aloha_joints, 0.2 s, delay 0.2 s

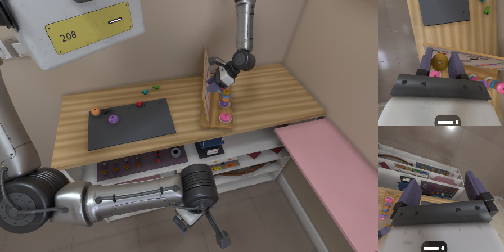R joints 43 14 -63 82 44 -93 55, 506 -42 1082, 0 0 -100, 0 -100 0, 94. L joints 14 83 -69 112 104 -60 54, 162 392 1078, -48 -47 -74, -69 72 0, 37. Torso joints 662. Base. Camera 630 -195 1679, -46 45 -76, 69 73 1
[0.249, 1.447, -1.212, 1.958, 1.823, -1.042, 0.949, 0.39, 0.751, 0.246, -1.098, 1.433, 0.760, -1.624, 0.965, 1.00, 0.662, 0.000, 0.000, 0.000]

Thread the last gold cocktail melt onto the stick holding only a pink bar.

[0.304, 1.299, -1.171, 1.590, 1.869, -1.212, 0.731, 0.36, 0.751, 0.247, -1.098, 1.433, 0.761, -1.624, 0.965, 1.00, 0.663, 0.000, 0.000, 0.000]
